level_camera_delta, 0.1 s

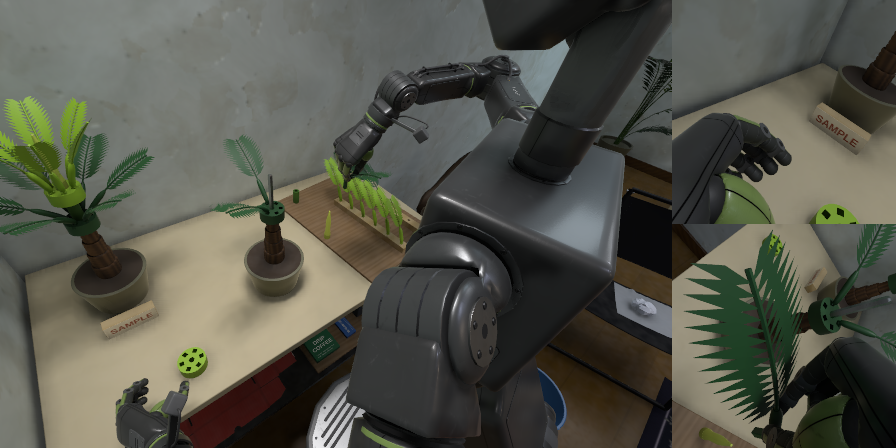R 77 436 683, -2 94 34, -77 20 -60, 1, tips 16 34 124, 17 56 125, 7 45 62, -10 43 56, -22 42 51. L -267 657 253, -4 58 82, 100 1 5, 58, tips 15 -11 124, 21 -83 126, 4 -83 125, -13 -84 122, -28 -85 109. Base. Camera 745, 6 66 75, 100 -9 0

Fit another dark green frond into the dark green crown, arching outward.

R482494480499474500499t502510497i501490496m500500500r500500500l501500500 L500501500500500500501t500500500i500500500m500500500r500500500 B500500500
